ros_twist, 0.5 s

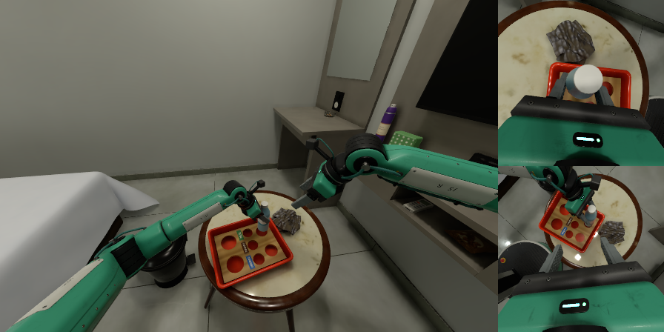R 528 -159 841, 32 43 -85, 86 -50 7, 76. L 651 -68 614, 17 -58 -80, -96 -30 0, 51. Base. Head 0 32. Camera 145 -1 1183, 85 0 -53, 0 -100 0

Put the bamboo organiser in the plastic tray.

right_twist: {linear: {x: -0.025, y: -0.072, z: 0.106}, angular: {x: 0.09, y: 0.02, z: -0.69}}
right_gripper: {position: 0.076}
left_twist: {linear: {x: 0.000, y: 0.000, z: 0.000}, angular: {x: 0.00, y: 0.00, z: 0.00}}
left_gripper: {position: 0.041}
cmd_vel: {linear: {x: 0.000, y: 0.000}, angular: {z: 0.000}}
head: {pan: 0.00, tilt: 0.00}
